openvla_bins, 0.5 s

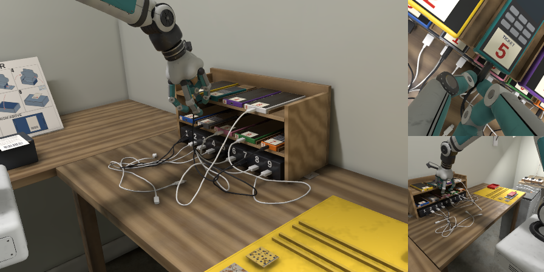R -8 -100 1100, 42 72 55, 42 39 -82, 29, tips 0 -11 149, -20 7 93, 6 4 147, -29 39 146, -46 -15 147. Base. Camera 459, -7 -94 -34

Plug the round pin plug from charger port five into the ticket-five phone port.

130 127 129 133 127 132 51 128 128 128 128 128 128 128 128 128 128 128 128 128 128 128 128 128 128
